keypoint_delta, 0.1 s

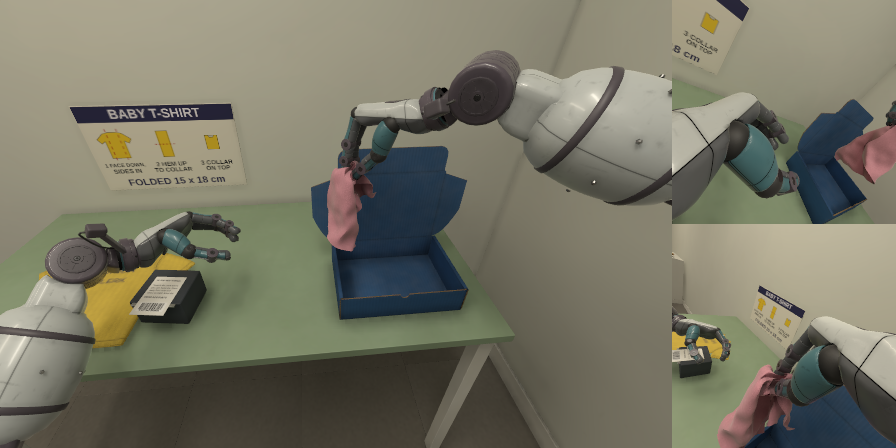R 33 236 530, -39 92 10, -62 -34 71, 0, tips 21 47 153, 32 65 155, 4 62 155. L -243 403 506, 94 35 3, 0 8 -100, 49, tips 22 -23 153, 30 -93 155, 6 -93 155. Base. Head -5 35. Camera 1381, 0 57 82, 100 0 0

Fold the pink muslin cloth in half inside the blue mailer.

R490495503505502490496499493t504531487i496480491m503488494 L500500500t500500500i500500500m500500500 B500500500
